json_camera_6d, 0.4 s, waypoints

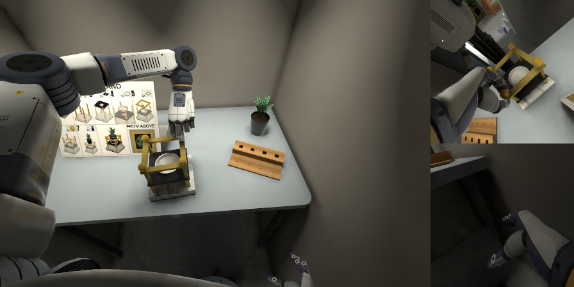R 237 437 625, -40 3 92, 83 -42 37, 96, tips 15 -12 123, 21 106 124, 4 106 125, -13 107 122, -28 104 102. L -118 -36 597, 0 66 75, 2 -75 66, 21, tips 15 -28 125, 24 -64 126, 6 -64 125, -10 -41 60, -21 -41 54. Base. Camera 1430, 0 -66 -75
{"right": {"position": [0.237, 0.437, 0.625], "rotation": [-0.391, -0.909, -0.143, 0.831, -0.415, 0.371], "gripper": 0.096, "thumb": [0.015, -0.012, 0.123], "index": [0.021, 0.106, 0.124], "middle": [0.004, 0.106, 0.125], "ring": [-0.013, 0.107, 0.122], "little": [-0.028, 0.104, 0.102]}, "left": {"position": [-0.118, -0.036, 0.597], "rotation": [-1.000, -0.020, 0.013, 0.023, -0.748, 0.663], "gripper": 0.021, "thumb": [0.015, -0.028, 0.125], "index": [0.024, -0.064, 0.126], "middle": [0.006, -0.064, 0.125], "ring": [-0.010, -0.041, 0.060], "little": [-0.021, -0.041, 0.054]}, "base": [0.000, 0.000, 0.000]}

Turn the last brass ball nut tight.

{"right": {"position": [0.237, 0.437, 0.625], "rotation": [-0.391, -0.909, -0.143, 0.831, -0.415, 0.370], "gripper": 0.096, "thumb": [0.015, -0.012, 0.123], "index": [0.021, 0.106, 0.124], "middle": [0.004, 0.106, 0.125], "ring": [-0.013, 0.107, 0.122], "little": [-0.028, 0.104, 0.102]}, "left": {"position": [-0.118, -0.037, 0.596], "rotation": [-0.690, 0.539, -0.483, -0.724, -0.517, 0.458], "gripper": 0.030, "thumb": [0.015, -0.024, 0.125], "index": [0.024, -0.069, 0.126], "middle": [0.006, -0.068, 0.125], "ring": [-0.010, -0.041, 0.062], "little": [-0.021, -0.039, 0.057]}, "base": [0.000, 0.000, 0.000]}
